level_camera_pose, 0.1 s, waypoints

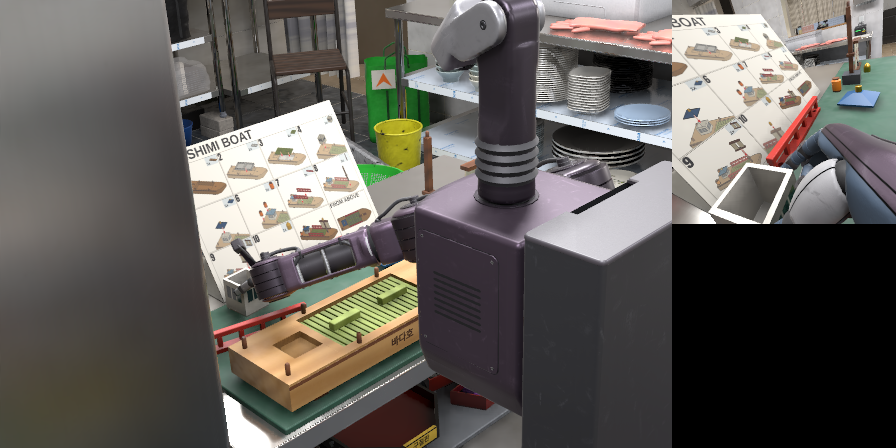R -202 785 1476, -62 59 52, 65 1 76, 40, tips 13 -2 105, 13 65 106, 5 36 63, -8 34 56, -18 32 50. Base. Camera 1673, -3 42 91, 100 7 0
R450696619438559552565501576040t500500500i500500500m500500500r500500500l500500500 B500500500

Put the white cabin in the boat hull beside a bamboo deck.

R450696619438559552565501576023t500512501i501492499m501500497r500500497l501500498
